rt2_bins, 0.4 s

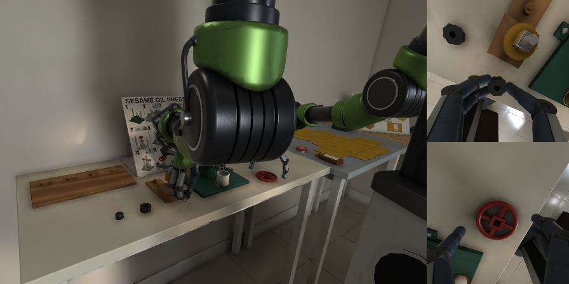R 575 -148 857, 0 0 -100, -65 -76 0, 113, tips 0 -66 146, 12 65 147, -12 65 147. L 423 198 869, 0 0 -100, 70 -71 0, 23, tips 0 20 145, 12 -19 146, -12 -20 146. Base. Camera -209 314 1242, 91 -27 -31, -26 -96 8

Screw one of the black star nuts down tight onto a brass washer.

0 128 128 128 128 128 128 25 128 128 128 128 128 128 128 128 128 165 95 182 128 128 135 239 128 128 128 128 128 128 128 128 128 128 128 128
